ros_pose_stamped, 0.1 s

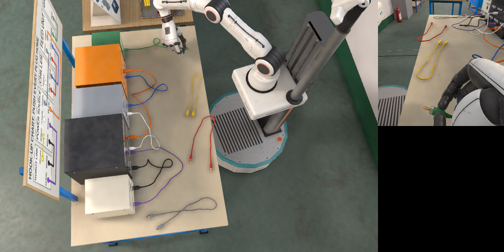R 365 -396 55, -46 26 -85, 49 87 0, 0, tips 25 51 155, 26 79 157, 10 64 89, -14 60 80, -31 60 72. Base. Camera 763 695 1683, -15 -35 -93, -94 33 3
pose: {position: {x: 0.3649, y: -0.3958, z: 0.0553}, orientation: {x: -0.243, y: -0.930, z: -0.070, w: 0.267}}
gripper: {position: 0.0000}
thumb: {thumb_x: 0.0248, thumb_y: 0.0508, thumb_z: 0.1546}
index: {index_x: 0.0263, index_y: 0.0793, index_z: 0.1567}
middle: {middle_x: 0.0096, middle_y: 0.0635, middle_z: 0.0894}
ring: {ring_x: -0.0143, ring_y: 0.0602, ring_z: 0.0796}
little: {little_x: -0.0312, little_y: 0.0597, little_z: 0.0721}
base: {forward: 0.0000, left: 0.0000, turn_left: 0.000}

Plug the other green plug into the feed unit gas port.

pose: {position: {x: 0.3795, y: -0.3944, z: 0.0793}, orientation: {x: -0.352, y: -0.894, z: -0.102, w: 0.257}}
thumb: {thumb_x: 0.0258, thumb_y: 0.0608, thumb_z: 0.1506}
index: {index_x: 0.0278, index_y: 0.0709, index_z: 0.1519}
middle: {middle_x: 0.0096, middle_y: 0.0631, middle_z: 0.0897}
ring: {ring_x: -0.0144, ring_y: 0.0616, ring_z: 0.0789}
little: {little_x: -0.0304, little_y: 0.0594, little_z: 0.0724}
